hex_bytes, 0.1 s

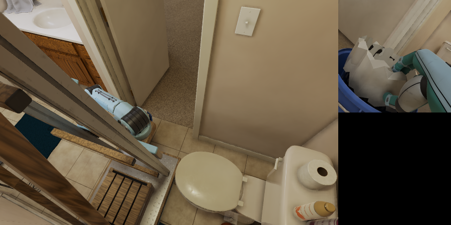R -481 1400 839, 62 77 15, 76 -64 15, 24, tips 15 24 123, 24 66 124, 7 60 125, -10 43 56, -22 42 51. Camera 1705, -5 84 55, 100 6 0

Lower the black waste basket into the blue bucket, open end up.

80586875D8008008008EA8057DF80A8008358018008607FF80080D81A80080080D
